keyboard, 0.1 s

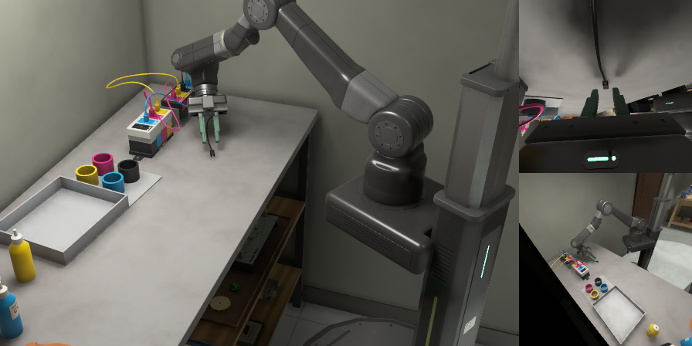R -133 931 1652, 12 73 -68, 98 0 18, 26. Base. Camera 1810, 0 53 85, 100 -1 0

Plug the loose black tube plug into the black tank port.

> d1 f5 s5
